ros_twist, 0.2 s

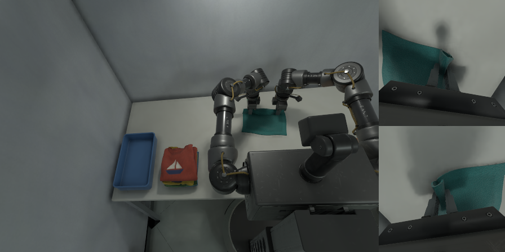R 579 -95 23, -4 0 -100, -99 10 4, 17. L 598 63 23, -5 0 -100, 99 -10 -5, 15. Base. Camera -182 278 1074, 55 13 -83, 1 -99 -14

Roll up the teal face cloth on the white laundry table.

right_twist: {linear: {x: 0.002, y: -0.002, z: 0.024}, angular: {x: -0.05, y: -0.10, z: 0.00}}
right_gripper: {position: 0.009}
left_twist: {linear: {x: 0.003, y: 0.000, z: 0.025}, angular: {x: -0.02, y: -0.10, z: 0.00}}
left_gripper: {position: 0.009}
cmd_vel: {linear: {x: 0.000, y: 0.000}, angular: {z: 0.00}}
